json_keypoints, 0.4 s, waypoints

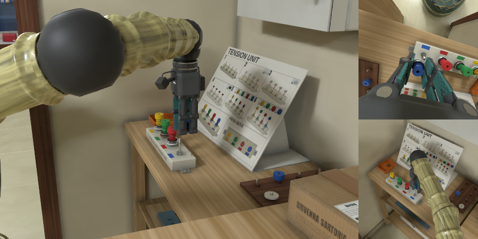R 668 133 80, 1 0 -100, -37 93 0, 27. Camera 701 -866 443, -5 94 -33, 100 5 0
{"arm": {"points": [666.7, 133.3, 200.3, 676.8, 111.3, 80.4, 659.2, 155.3, 80.1]}}

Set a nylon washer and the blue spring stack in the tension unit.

{"arm": {"points": [652.8, 143.7, 183.7, 662.0, 123.2, 63.7, 645.4, 164.6, 63.7]}}
